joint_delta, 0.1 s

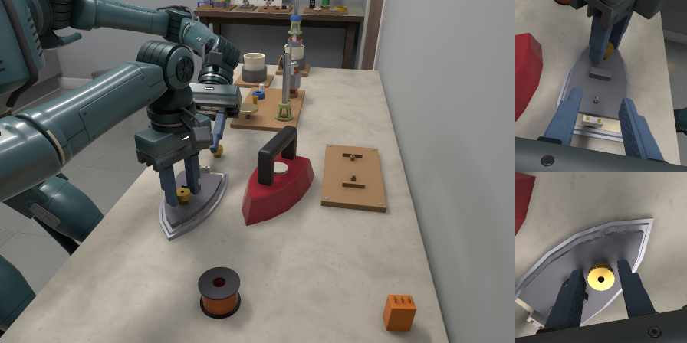R joints 75 28 -76 101 -102 98 100, 442 -79 44, 0 1 -100, -49 -87 -1, 34. L joints 67 48 -77 106 -68 46 -49, 439 35 75, 1 -82 -57, -100 -1 -1, 40. Torso joints 266. Base. Camera 663 -575 401, -16 84 -51, 98 19 0

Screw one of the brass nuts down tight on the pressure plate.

R513502484496514488215500
